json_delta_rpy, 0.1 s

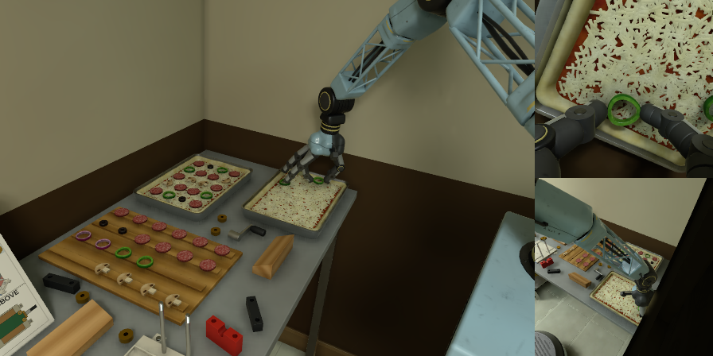R 710 -480 929, 9 -6 -99, 74 68 3, 33, tips 0 -30 176, 30 112 166, 0 27 178, -30 112 166. Camera 175 573 1515, 51 -72 -46, -79 -61 8

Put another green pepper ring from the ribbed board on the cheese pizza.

{"arm": {"grip": 0.25, "thumb": {"thumb_x": 0.0, "thumb_y": -1.3, "thumb_z": 0.0}, "middle": {"middle_x": 0.0, "middle_y": 2.2, "middle_z": 0.0}}}
